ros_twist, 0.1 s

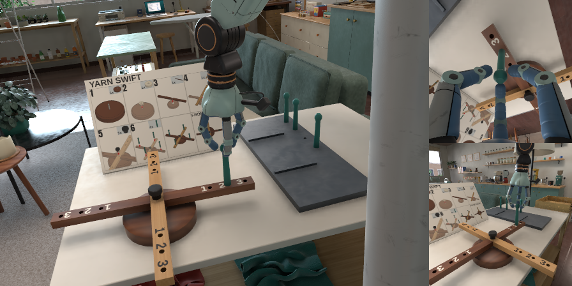R 418 230 176, 6 3 -100, -44 90 0, 29, tips 0 -23 146, 19 11 147, -20 11 147. Base. Camera -224 371 531, 87 -16 -47, -23 -97 -9

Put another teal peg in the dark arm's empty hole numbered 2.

twist: {linear: {x: 0.000, y: 0.000, z: 0.000}, angular: {x: 0.00, y: 0.00, z: 0.00}}
gripper: {position: 0.035}
thumb: {thumb_x: 0.000, thumb_y: 0.000, thumb_z: 0.000}
index: {index_x: 0.000, index_y: 0.000, index_z: 0.000}
middle: {middle_x: 0.000, middle_y: 0.000, middle_z: 0.000}
cmd_vel: {linear: {x: 0.000, y: 0.000}, angular: {z: 0.00}}
